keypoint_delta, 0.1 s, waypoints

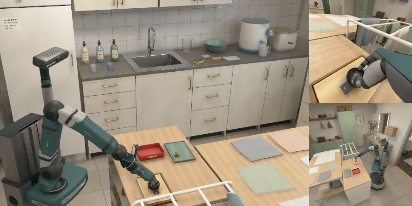R -3 1051 1325, 35 86 37, 69 3 -72, 16, tips 16 25 125, 15 70 125, 7 43 74. Base. Camera 1104, 0 42 91, 100 0 0

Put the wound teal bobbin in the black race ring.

R499497500497500503504500496t500498500i500502500m500500499 B499500500
